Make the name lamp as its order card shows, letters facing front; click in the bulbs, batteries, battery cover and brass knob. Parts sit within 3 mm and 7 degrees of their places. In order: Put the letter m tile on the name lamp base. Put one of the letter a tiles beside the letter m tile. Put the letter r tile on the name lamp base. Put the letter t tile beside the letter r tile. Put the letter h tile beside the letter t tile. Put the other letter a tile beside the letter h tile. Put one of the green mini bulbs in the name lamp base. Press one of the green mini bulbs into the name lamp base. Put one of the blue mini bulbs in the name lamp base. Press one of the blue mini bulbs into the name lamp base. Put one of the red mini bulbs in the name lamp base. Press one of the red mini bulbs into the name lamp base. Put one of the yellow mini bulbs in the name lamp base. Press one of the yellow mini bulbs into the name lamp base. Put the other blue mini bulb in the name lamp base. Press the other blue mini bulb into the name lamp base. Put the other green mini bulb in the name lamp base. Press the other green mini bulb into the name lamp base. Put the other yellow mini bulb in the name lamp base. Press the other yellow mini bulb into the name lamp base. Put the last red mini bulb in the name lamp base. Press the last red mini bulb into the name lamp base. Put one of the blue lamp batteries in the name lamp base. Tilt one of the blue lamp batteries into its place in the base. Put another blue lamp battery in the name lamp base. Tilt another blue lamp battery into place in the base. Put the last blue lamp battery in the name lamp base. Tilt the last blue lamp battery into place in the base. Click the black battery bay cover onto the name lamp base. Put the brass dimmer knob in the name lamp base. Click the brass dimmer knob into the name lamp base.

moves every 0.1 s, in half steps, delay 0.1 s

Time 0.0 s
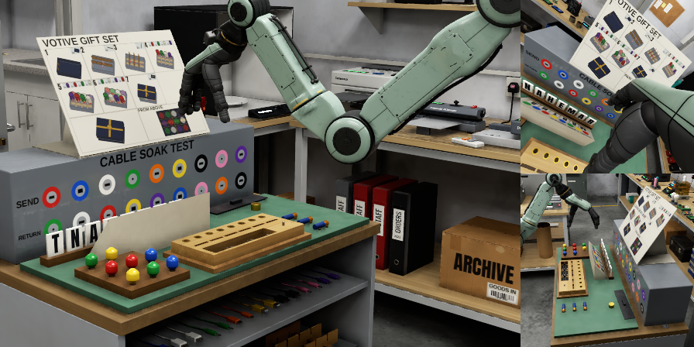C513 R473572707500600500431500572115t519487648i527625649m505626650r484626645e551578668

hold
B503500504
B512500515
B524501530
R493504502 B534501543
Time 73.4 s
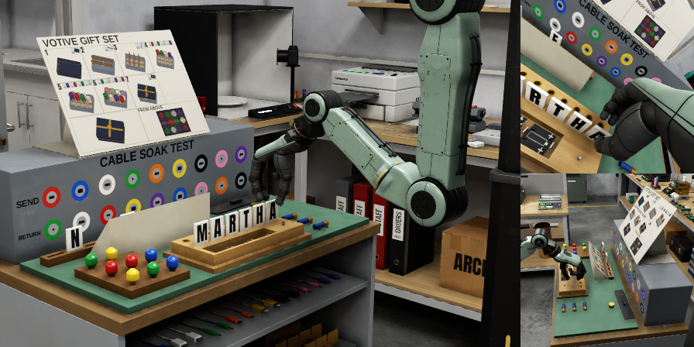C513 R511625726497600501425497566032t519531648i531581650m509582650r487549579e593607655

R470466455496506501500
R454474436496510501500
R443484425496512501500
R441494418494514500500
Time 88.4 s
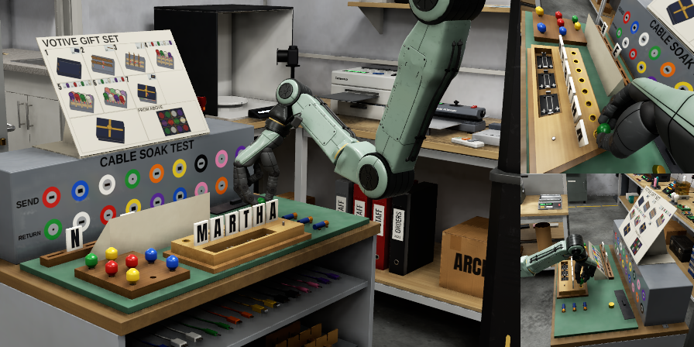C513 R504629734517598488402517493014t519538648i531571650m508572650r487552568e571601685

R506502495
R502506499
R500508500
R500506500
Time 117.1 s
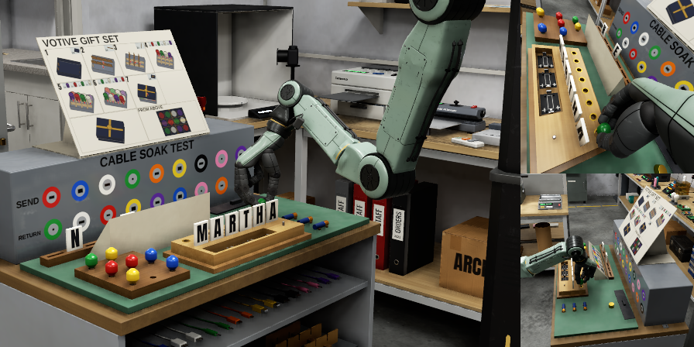C513 R505630734517598487402516493014t519538648i531571650m508573650r487552568e572601684

R499492496
R498496493
R497502495
R499506498
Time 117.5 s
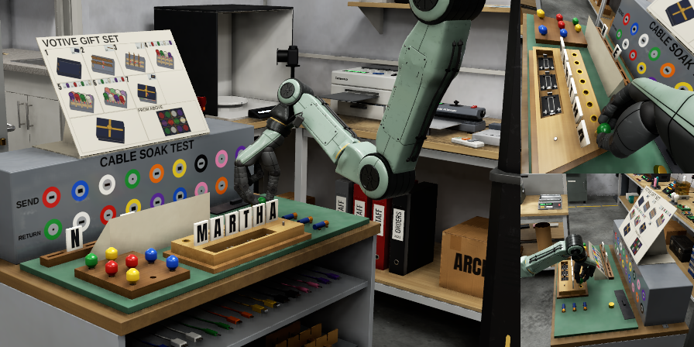C513 R504629733517598487402516493014t519538648i531571650m508573650r487552568e572601684

R500508500
R500508500
hold
hold
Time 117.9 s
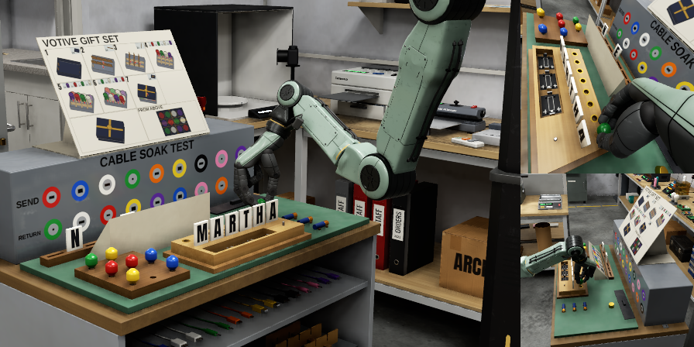C513 R504630733517598487402516493014t519538648i531571650m508573650r487552568e572601684

R500498500
R500492500
R501492504
R500496508
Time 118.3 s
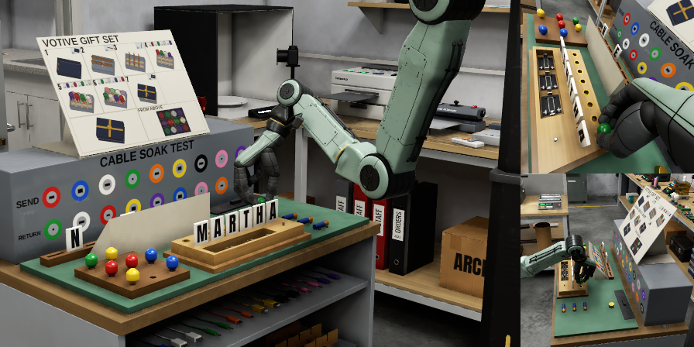C513 R504629733517598487402516493014t519538648i531571650m508573650r487552568e572601684

R498502506
R499506502
R500508500
R500508500
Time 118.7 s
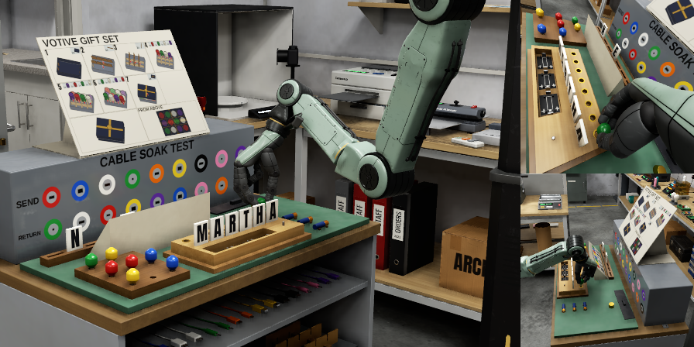C513 R504629734517598487402516493014t519538648i531571650m508573650r487552568e571601685

hold
hold
R501510498t501509498i499495498m500496498
R501516498t500503500i500498500m500498500
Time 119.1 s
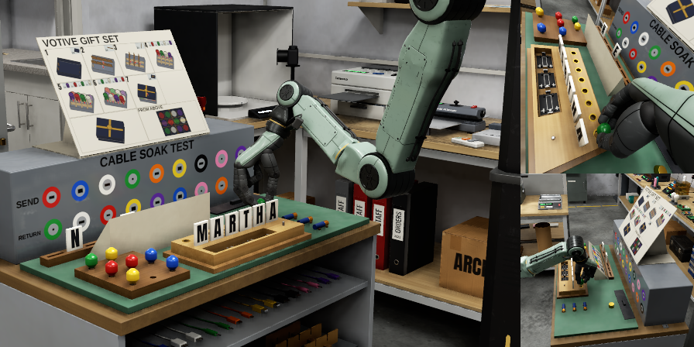C513 R504630734517598487402516493014t519538648i531571650m508573650r487552568e572601685

R502516499t500499500i500501500m500501500
hold
R500498500t501500499i500501499
R500490500i500501500m500501500
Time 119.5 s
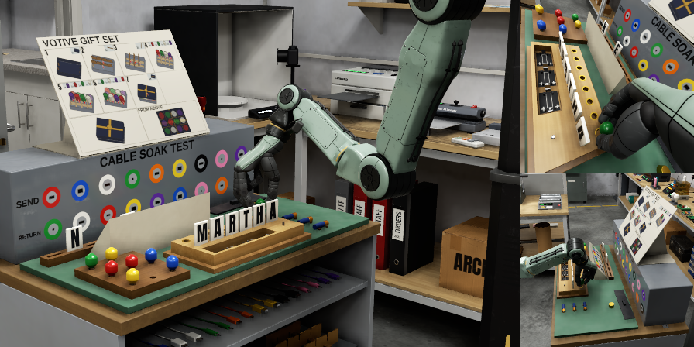C513 R504632734517598487402516493019t518535648i531573650m508574650r487552568e572601684

R498480499504498501500t500498500i500503500m500503500
R497476497506498502500t500497500i500504500m500504500
R489486495510500501500
R483496493513500500500i500504500m500503500r500498505
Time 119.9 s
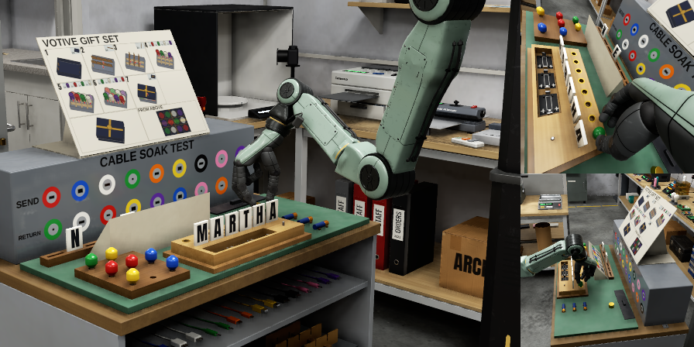C513 R504628734516598491401515493024t519533648i531576650m508578650r487552568e572601684

R483500493515498500500t501500501r500497507
R487500494514498502500r500497508
R493500496508500500500r500499506
Rr500500505
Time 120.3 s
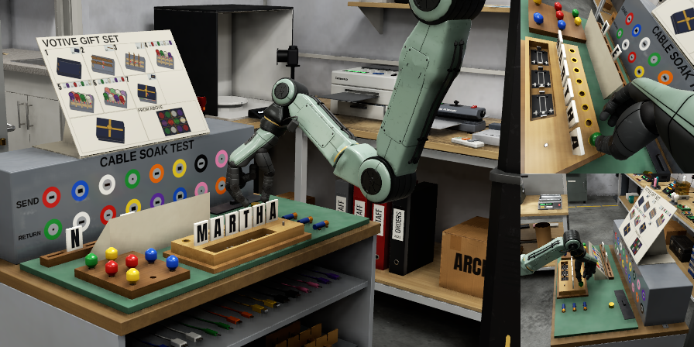C513 R500628733516599501401516493028t519533649i531579650m508580650r487548576e572602681

hold
hold
R502504501
R502508501
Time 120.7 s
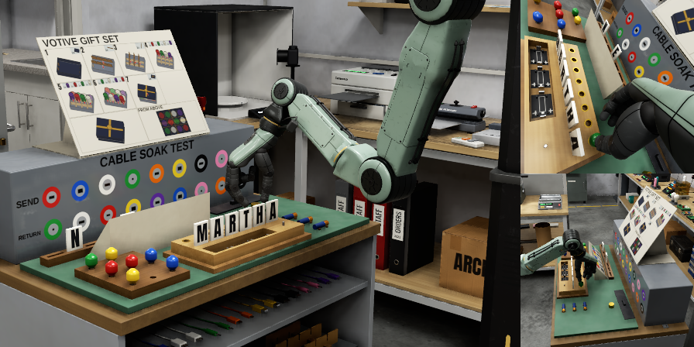C513 R500628733516599501401516494027t519533649i531579650m508580650r487548579e572602680

R500516500
R500522500
R502530499
R502538499
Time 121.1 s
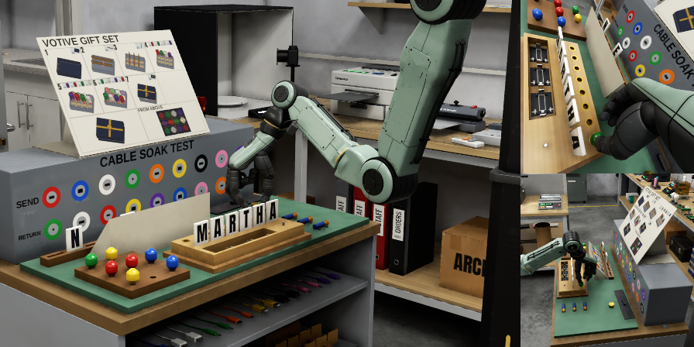C513 R501630733516599501401516494028t519532648i531579650m508580650r487548579e572602680

R500538500
hold
R496512501
R496488501t500511499
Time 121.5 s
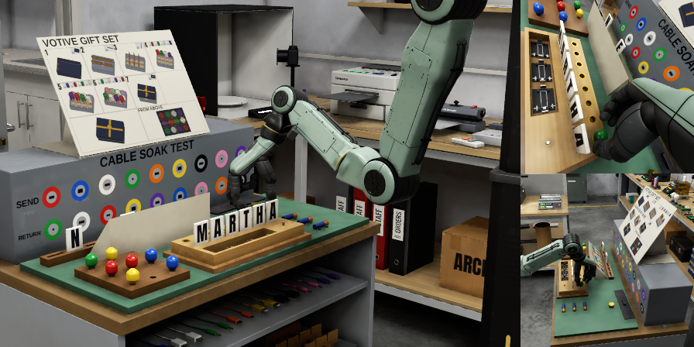C513 R501634733518598501402518494037t519523650i531579650m508580650r487548580e573603679

R494468500t500514499
R494466498t500514498
R499480498t501510498
R500494500t500501500
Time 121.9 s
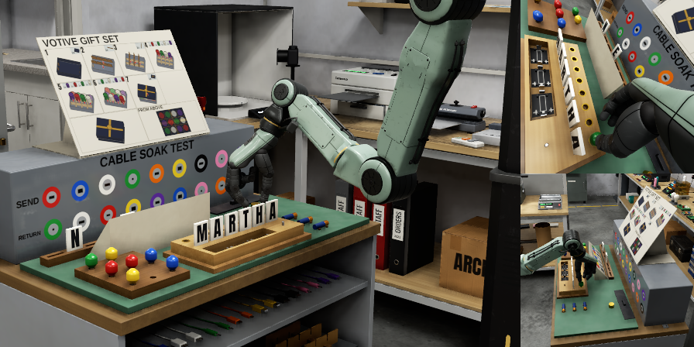C513 R500628733516599501402516494024t519536648i531579650m508580650r487548580e572602680

Rt500496501
Rt500495501
R500500500
hold
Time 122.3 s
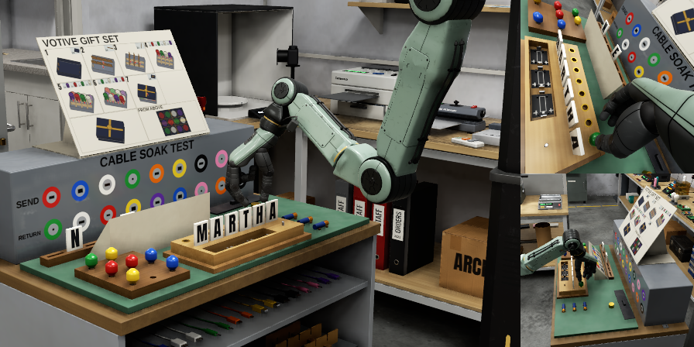C513 R500628733516599501402516494027t519534649i531579650m508580650r487548580e572602680

hold
hold
hold
hold
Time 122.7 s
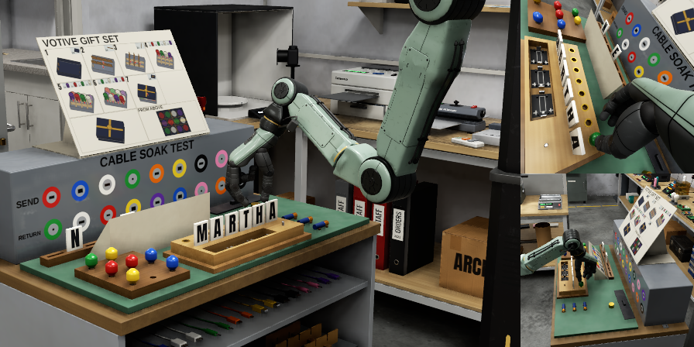C513 R500628733516599501401516494027t519533649i531579650m508580650r487548580e572602681

hold
hold
hold
hold
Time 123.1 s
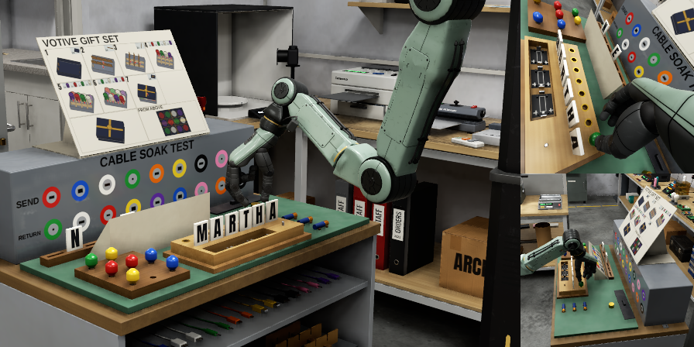C513 R500628733516599501401516494027t519533649i531579650m508580650r487548580e572602681

R497482495t500498500i500502500m500502500
R491466487
R476462470499502502500
R461468449498506501500
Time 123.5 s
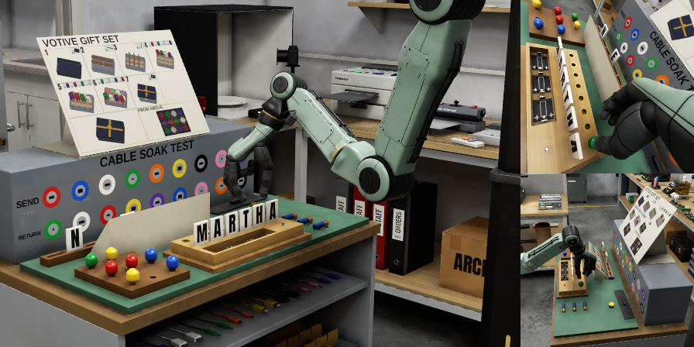C513 R499623731516599501401516494031t519531649i531581650m508582650r487548580e571602681

R448478430496508501500
R439486419496508501500
R435494416496510501500
R436498414496510501500
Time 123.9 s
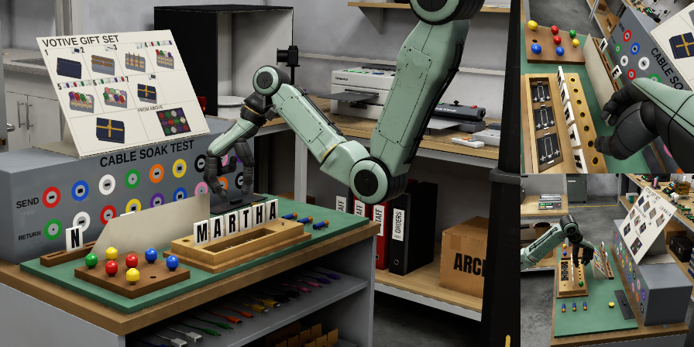C513 R487619715515599498401515500031t519531649i531581650m508582650r487548580e567602677

R438502415495510503500
R437504416495510503500
R435508416493510502500
R435510416493510502500
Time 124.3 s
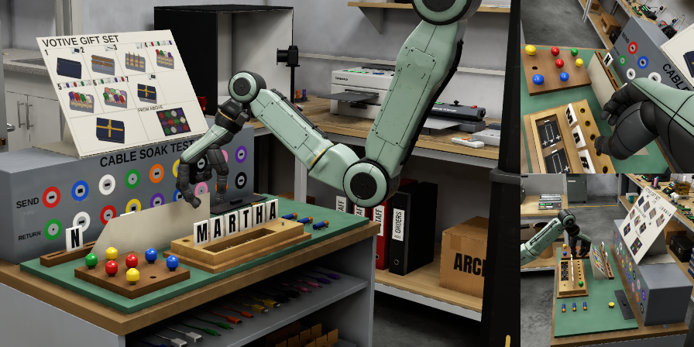C513 R472619696514599493401515507031t519531649i531581650m508582650r487548580e562602672

R437512416495510503500
R437514416495510503500
R439518417496510501500
R441526420496510501500
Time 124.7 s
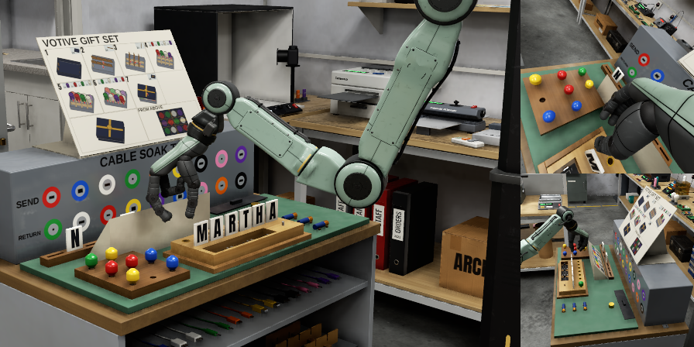C513 R458622677513598488402515514031t519531649i531581650m508582650r487548580e556600666

R449534433495508503500
R461540449
R478542470499502502500
R491540489
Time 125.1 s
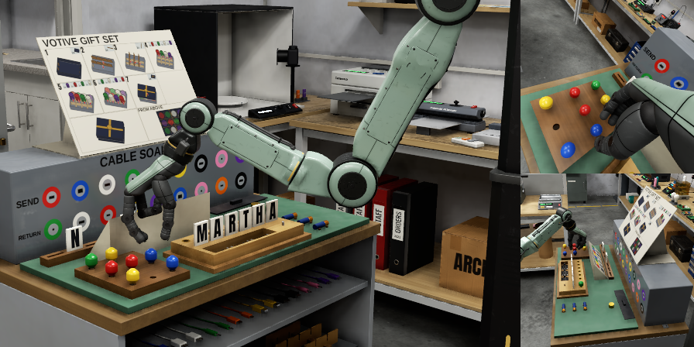C513 R448630663513598485403515518031t519531649i531581650m508582650r487548580e551599661

R501536498
R502530501
R499518502
hold
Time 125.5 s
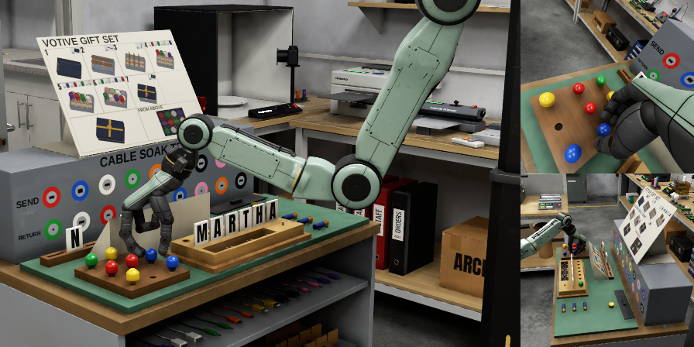C513 R447637662512598485403515519031t519531649i531581650m508582650r487548580e553599661

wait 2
Rt500505500i500497500m500496500
Rt500506500i500496500m500494500
Rt500506500i500496500
Rt500505500i500496500m500494500
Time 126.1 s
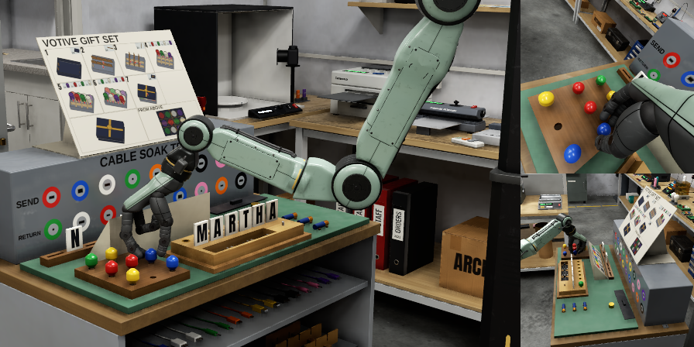C513 R447637662512598485403514519025t519535649i531579650m508578650r487548580e553599661

Rt500505500i500496500m500494500
Rt500500499i500495500m500499499
Rt500500499i500495500
Ri500495500
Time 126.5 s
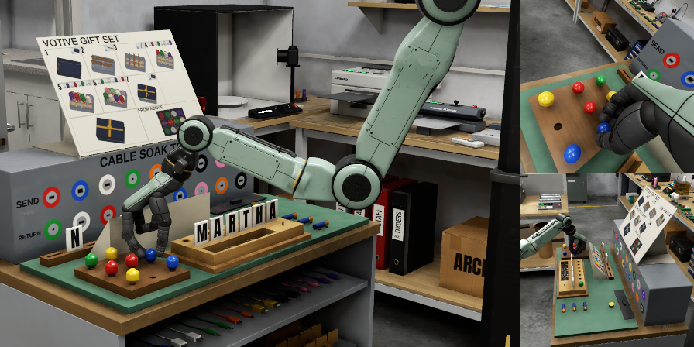C513 R447637662512598485403514519018t520537649i531574650m508575651r487548580e553599661

Rt500506499i499500499m500497499
Rt501511498i499499499m500495499r500500497
Rt501510498r500500496
Rt501509498i499496499
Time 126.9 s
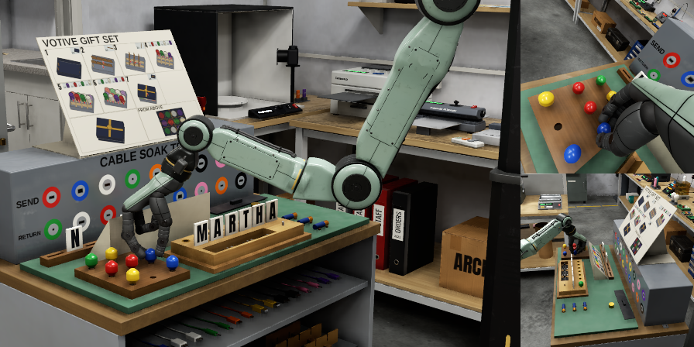C513 R447637662512598485403514519016t519538649i531573650m508574650r487549579e553599661

R500490500m499494498r500500497
R500474500r500500497
R503458503r500500497
R507452506m500495498r500501497
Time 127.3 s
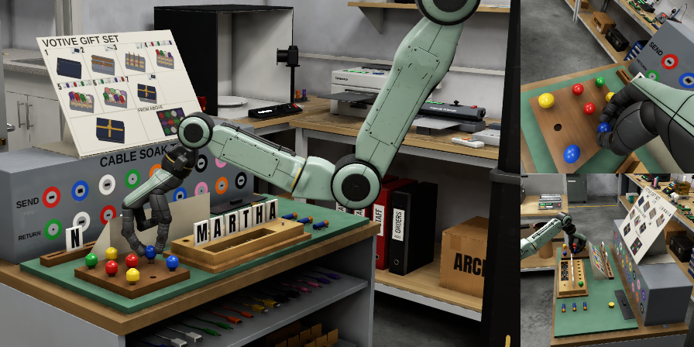C513 R447635662512598485403514519016t520539649i530573650m508574650r487549574e553599661

R517456520500498500500r500501497
R532462539500496500500
R545470557498494499500t500509498i500495499r500501497
R556476571500490500500t500511497i499495498m500494498
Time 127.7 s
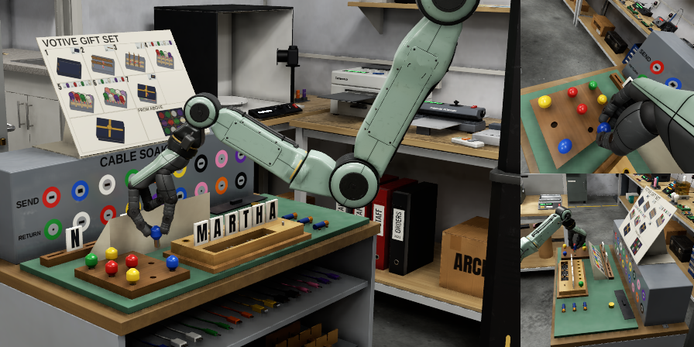C513 R451625667511598486402514517016t520539649i530573650m508574650r487550570e553599662

R562482579500490500500t501512496i499494498m500493497r500501498
R566488580500490500500r500502499
R565492582500490500500
R563496582500490500500t501512497
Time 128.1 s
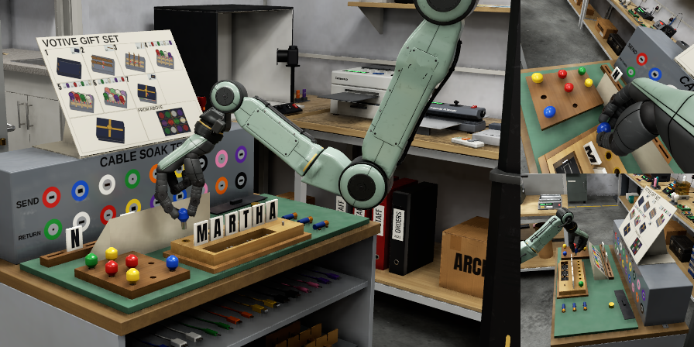C513 R465620683511598486401513510015t519539648i531573650m508574650r487551568e560601668

R564496580500490500500
R564498580500490500500
R564500580500490500500
R564502580502490501500
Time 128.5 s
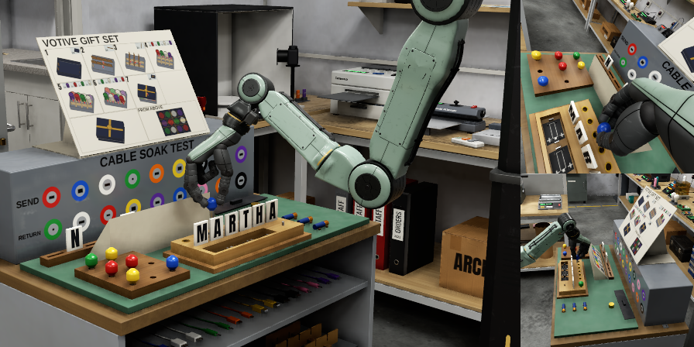C513 R479620701511599487401511503015t519539648i531573650m508574650r487552568e566603673

R564504580502490501500
R562508579500490500500
R553516568500492500500
R541524550
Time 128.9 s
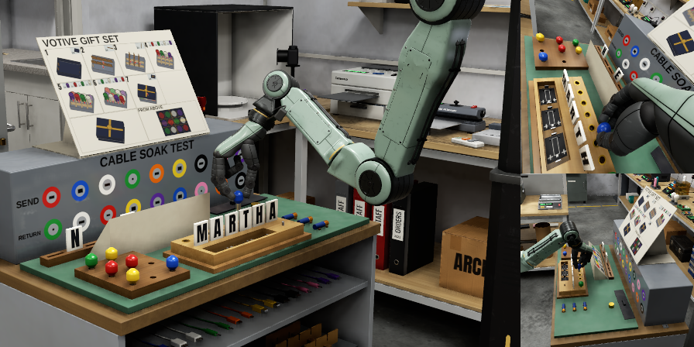C513 R493620719510599488401510495015t519539648i531573650m508574650r487552568e570602679

R526528531501498498500
R511530514t501510498i499495499
R501522502t500509498i499496499m500494498
R500510500t500508498
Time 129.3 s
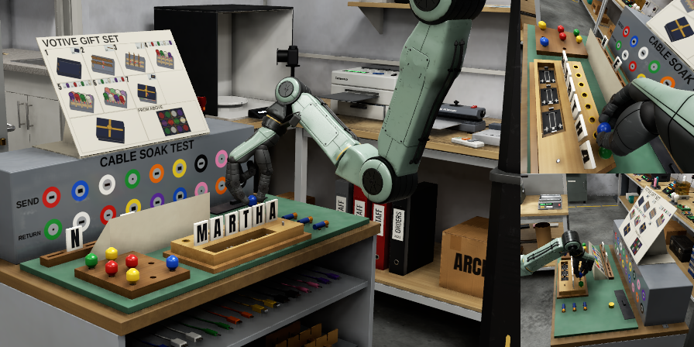C513 R499626727511599488401510492015t519539649i531573650m508574650r487552568e573602681

hold
hold
hold
R498502499
R498506499501500502500
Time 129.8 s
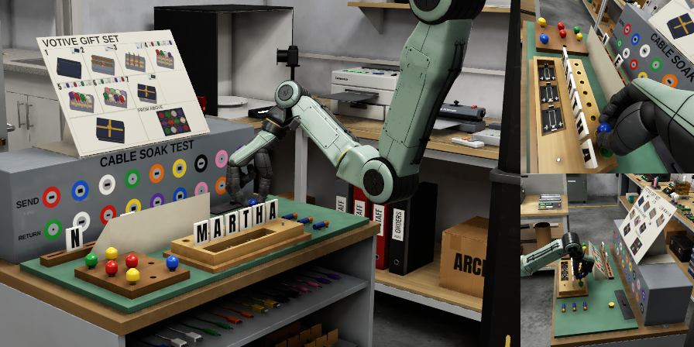C513 R499628727511599488401510493015t519538649i530573650m508574650r487552568e573603680

R500508500
R500506500
R500506500
R500506500
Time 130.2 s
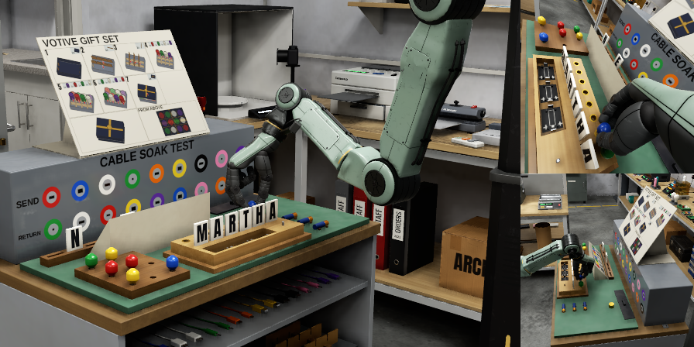C513 R499629727510599489401509493015t519538649i530573650m508574650r487552568e574603679

R500504500
hold
hold
R500508500t501506498i500497499m500496498
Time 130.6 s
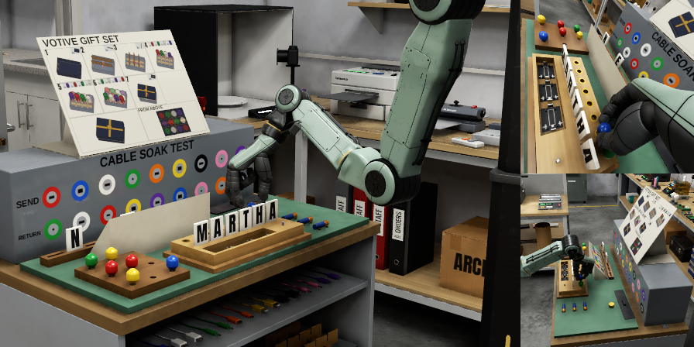C513 R499630727510599489401509493015t519538649i530573650m508574650r487552568e574603679

R500514500t500502500i500499500m500499500
R500512500t500499500i500501500m500501500
hold
R500496500i500501500m500501500
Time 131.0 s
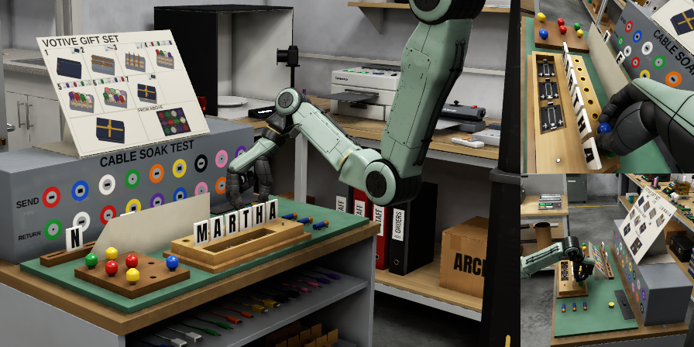C513 R499632727510599489401509493017t519537649i531573650m508574650r487552568e574603679

R501488498t500499500i500501500m500501500
R498480499502500499500t500497500i500504500m500503500
R496476499505500497500t500495500i500505500m500506500r500498503
R487484496510500495500t500497500m500504500r500497507
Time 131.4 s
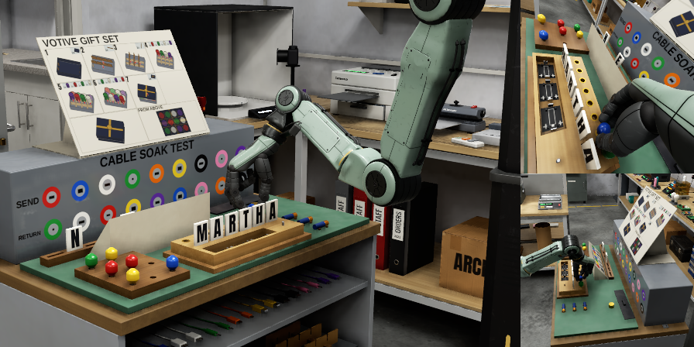C513 R499630727510599490401510493021t519535649i531575650m508576650r487552568e574603679

R478496496512498495500r500497508
R476500495512498495500r500499507
R482500497512498495500r500499505
R490500499507500496500
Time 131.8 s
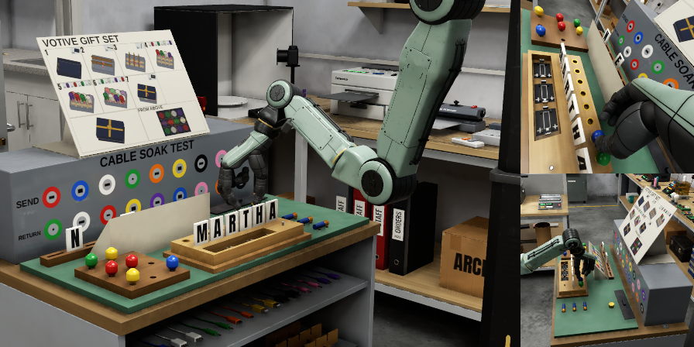C513 R495628726514599498401514493028t519532649i531579650m508580650r487549576e571603679

R498500499r500500502
hold
hold
R500504500
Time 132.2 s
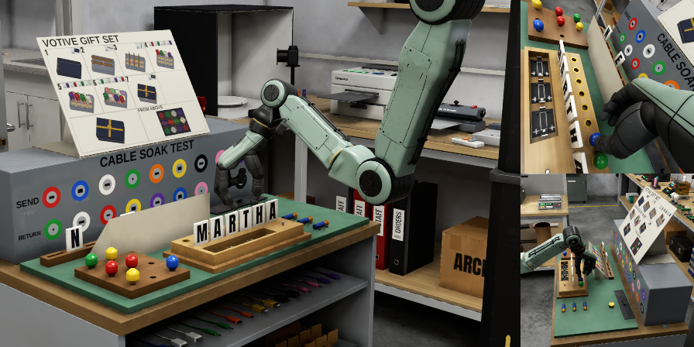C513 R494628726516599501402516493028t519532649i531579650m508580650r487548579e570603678

R500510500
R500516500
R500522500
R502530499
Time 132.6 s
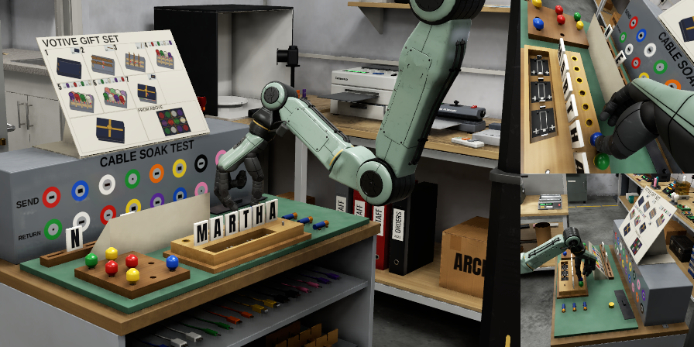C513 R494629726516599501401516494028t519532649i531579650m508580650r487549580e571603678

R502538499t501501500
R500540500t502502500
R500536500
R498514499
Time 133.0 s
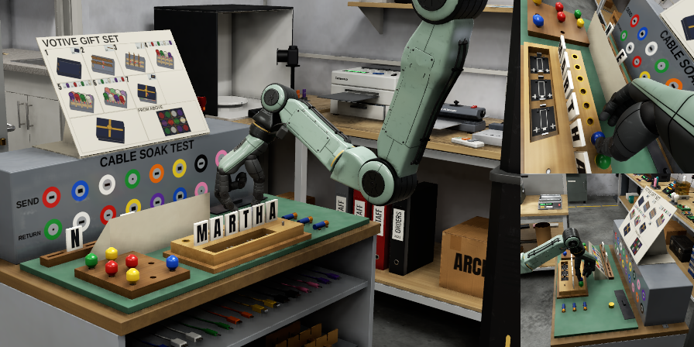C513 R495632726517599502402517494033t518528649i531579650m508580650r487549580e571603677

R494488498t503511499
R494470498t502513499
R494466498t502515498
R496480499t501511498
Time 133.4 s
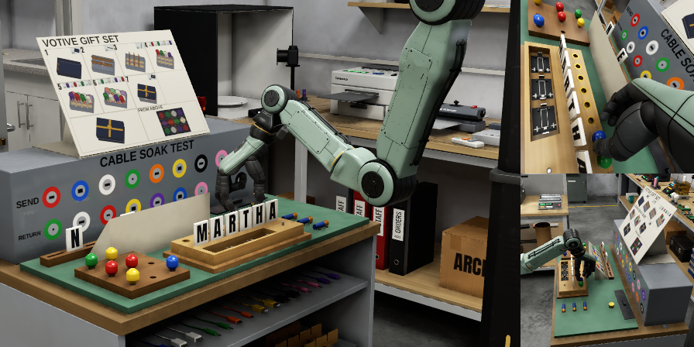C513 R495630726516599501402516494032t520529649i531579650m508580650r487549580e571603678

Rt500502499
Rt499496501
Rt498495501
R500496500t499495501i500501500m500501500
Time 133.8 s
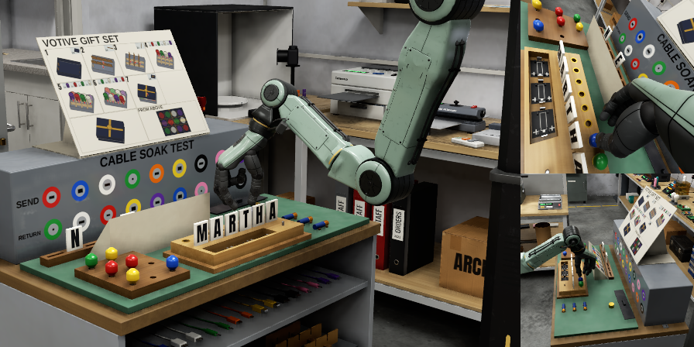C513 R494628726516599501402516493023t521538648i531579650m508580650r487549580e570603678

R497482497t499496500i500502500
R493470489500502500500m500501500
R481466473499508502500
R467470457499514502500
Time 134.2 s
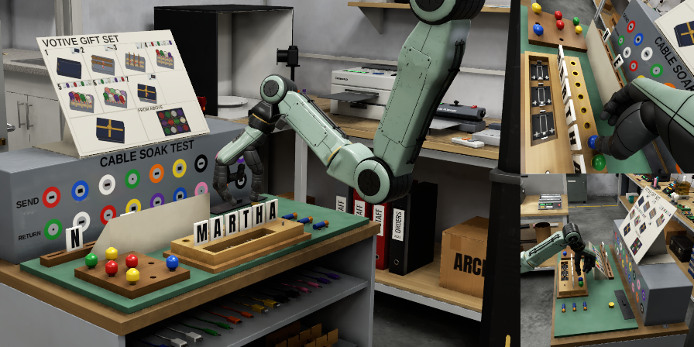C513 R493624725516599501401516494031t519531649i531581650m508581650r487549580e569602679

R455478441499522504500
R448486428498530506500
R444492423498534506500
R441496420498536506500
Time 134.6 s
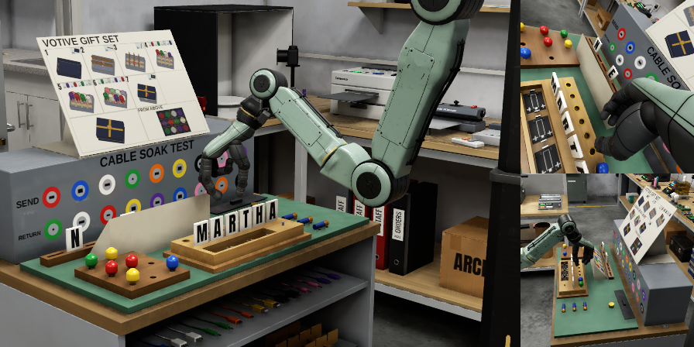C513 R484619713513599498401513511031t519531649i531581650m508581650r487549580e567603674

R439500419496536505500
R439502419497536503500
R439504417495536503500
R441506418494536505500
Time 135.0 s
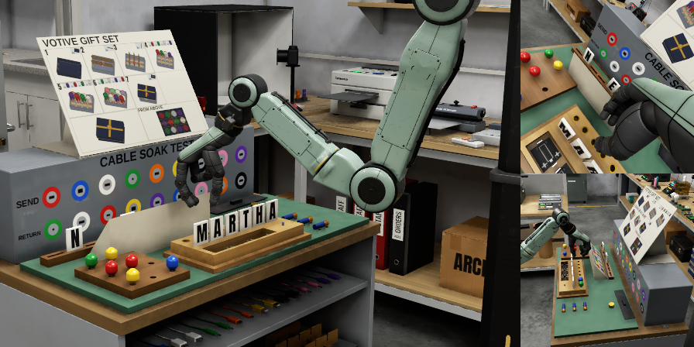C513 R470619694509599493408511537031t519531649i531581650m508581650r487549580e564603667

R441508420494536505500
R441510420495534503500
R441512420495534503500
R440516421493536502500
